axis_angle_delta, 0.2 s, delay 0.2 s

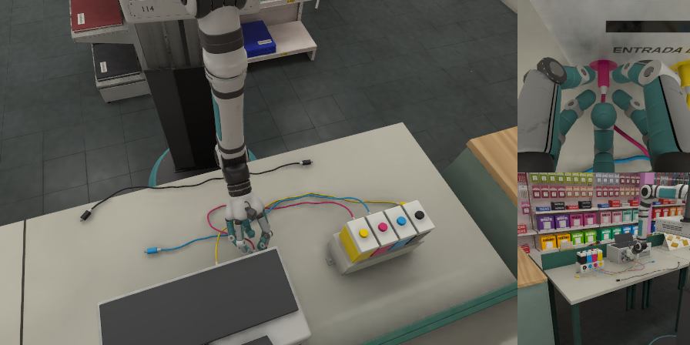R 638 119 60, 75 10 -65, -44 -65 -61, 29, tips 0 -29 147, 27 -8 147, 11 15 147, 12 -17 93, -17 -5 147. Camera 920 45 897, -51 13 -85, 19 98 4

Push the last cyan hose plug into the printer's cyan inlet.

position: -2.4 -2.1 2.4; rotation: -0.21 0.22 -0.95 7.7; gripper: 3.0; thumb: 0.0 0.0 0.1; index: 0.0 0.0 0.0; middle: 0.0 0.0 0.1; ring: 0.0 0.0 0.0; little: 0.0 0.0 0.1
